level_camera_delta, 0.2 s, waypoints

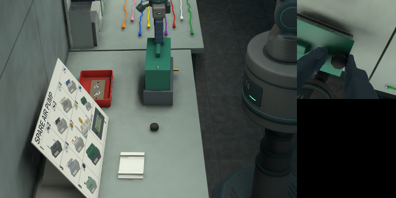R 16 969 1697, 0 100 0, -3 0 100, 41. Camera 1146, -1 60 80, 100 2 0

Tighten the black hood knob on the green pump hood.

R492499501500453500500
